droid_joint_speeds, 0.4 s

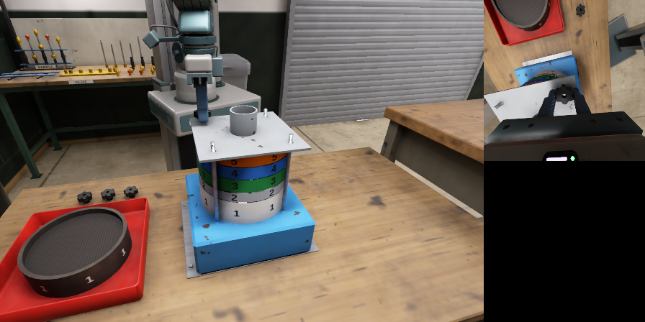R joints -10 18 -37 117 15 49 81, 448 -157 272, 0 0 -100, -89 46 0, 33. Torso joints 546. Base. Camera 942 -386 461, -72 48 -50, 55 83 1

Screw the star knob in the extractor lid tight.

[-0.39, 0.12, -0.49, 0.01, 0.26, 0.04, 1.95, 1.00, 0.001, 0.000, 0.000, 0.000]
